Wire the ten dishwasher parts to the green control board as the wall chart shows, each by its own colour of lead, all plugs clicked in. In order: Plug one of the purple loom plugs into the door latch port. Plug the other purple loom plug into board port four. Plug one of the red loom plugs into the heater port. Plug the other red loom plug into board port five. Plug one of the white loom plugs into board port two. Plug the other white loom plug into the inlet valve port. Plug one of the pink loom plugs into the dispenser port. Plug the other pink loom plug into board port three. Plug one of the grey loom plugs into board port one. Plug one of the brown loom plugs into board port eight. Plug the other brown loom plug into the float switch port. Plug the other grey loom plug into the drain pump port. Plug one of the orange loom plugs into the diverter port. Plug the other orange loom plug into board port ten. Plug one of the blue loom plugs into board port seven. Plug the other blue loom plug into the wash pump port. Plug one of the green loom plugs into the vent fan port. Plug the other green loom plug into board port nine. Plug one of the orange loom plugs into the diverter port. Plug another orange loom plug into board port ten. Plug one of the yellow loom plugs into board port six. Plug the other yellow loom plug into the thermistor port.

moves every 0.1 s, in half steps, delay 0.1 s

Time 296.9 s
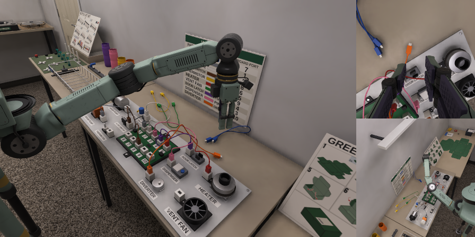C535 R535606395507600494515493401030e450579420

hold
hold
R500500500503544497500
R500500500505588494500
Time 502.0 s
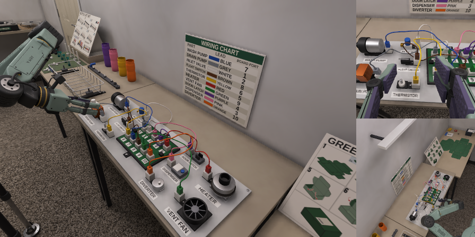C535 R413605417562552559568501427060e363558469

R502500501
hold
hold
hold
R515494468501510498540
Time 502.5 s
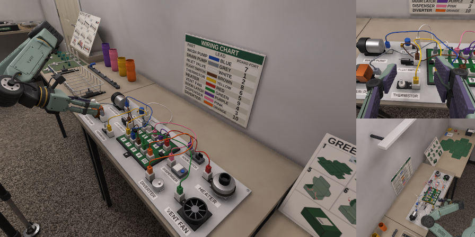C535 R414605417562552559568501427060e363558469

R530486436501520498540
R539482417501524498540
R539482417498524499540
R539482417500526497540e537522464
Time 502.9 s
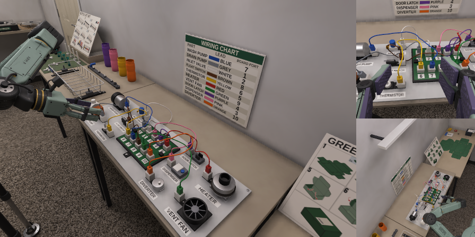C535 R421602403570551550557501418085e368556461

R537482418500526497535e540532466
R539482417500526497500e533522465
R536482423500524497500
R521490452
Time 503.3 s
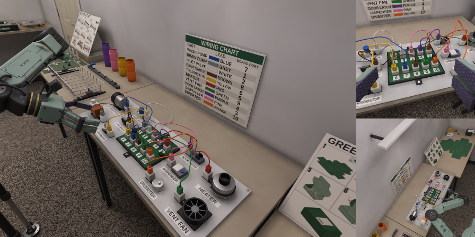C535 R427599388578550539544501410115e374560455

R509496481498508499500
hold
hold
R500500500500500500500
